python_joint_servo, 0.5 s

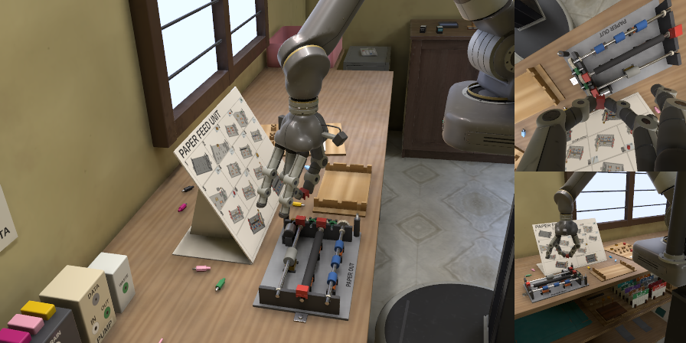R joints -31 30 17 108 -24 48 -26, 431 371 148, 1 3 -100, 39 92 3, 11, tips 0 -18 175, 30 95 176, 0 16 178, -30 98 175. Torso joints 782. Base. Camera 146 1275 686, 35 -81 -46, -93 -37 -6
arm.servo_j([-0.539, 0.523, 0.291, 1.892, -0.415, 0.845, -0.452])
arm.gripper.move(0.011)
arm.move_thumb(0.000, -0.018, 0.175)
arm.move_index(0.030, 0.095, 0.176)
arm.move_middle(0.000, 0.016, 0.178)
arm.move_ring(-0.030, 0.098, 0.175)
torso.move(0.782)
base.move(0.000, 0.000, 0.000)

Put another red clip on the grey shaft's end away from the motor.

arm.servo_j([-0.692, 0.726, 0.325, 1.613, -0.522, 0.944, -0.529])
arm.gripper.move(0.000)
arm.move_thumb(0.000, -0.009, 0.172)
arm.move_middle(0.000, 0.001, 0.172)
